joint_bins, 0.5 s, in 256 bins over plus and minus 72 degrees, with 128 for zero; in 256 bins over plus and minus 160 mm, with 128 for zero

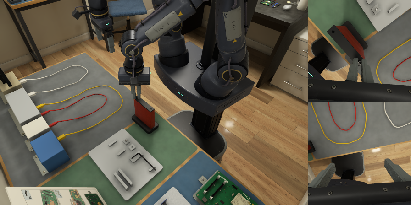R joints -3 9 10 103 -22 74 21, 394 -208 237, 0 0 -100, 0 -100 0, 110. L joints -47 33 -24 105 -7 53 85, 404 50 136, 0 0 -100, 82 -57 0, 7. Torso joints 501. Base. Camera 671 565 699, -39 -57 -72, -82 57 -1

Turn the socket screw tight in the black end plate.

128 128 128 128 128 128 128 255 149 125 156 128 111 131 29 0 128 128 128 128
